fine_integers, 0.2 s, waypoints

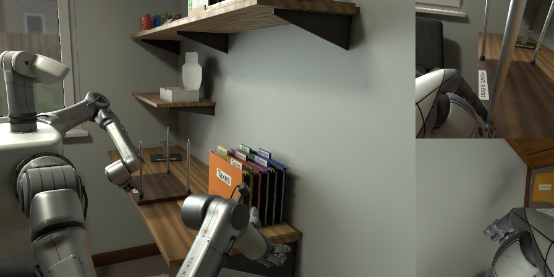R 539 -404 214, 85 49 -17, 23 -66 -71, 104, tips 9 -10 133, 25 112 135, 7 113 135, -11 113 131. L 506 368 63, 64 7 -76, 8 -100 -2, 0, tips 17 -39 134, 18 -61 135, 7 -49 67, -11 -47 60. Base. Camera -26 -978 619, 53 82 -22, 84 -54 2
53871,-40393,21385,-19210,2827,-12804,10370,876,-997,13307,2490,11227,13491,653,11270,13534,-1138,11310,13134,50601,36837,6286,-29052,-1036,-10635,0,1669,-3926,13411,1816,-6148,13523,711,-4933,6707,-1078,-4689,6028,0,0,0

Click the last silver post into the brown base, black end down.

53875,-40387,21380,-19213,2827,-12803,10370,877,-993,13308,2491,11221,13493,655,11266,13535,-1140,11305,13136,50564,36838,5231,-29052,-1040,-10631,0,1872,-5528,12883,2023,-4641,12924,708,-4932,6693,-1076,-4686,6036,-2,-1,3
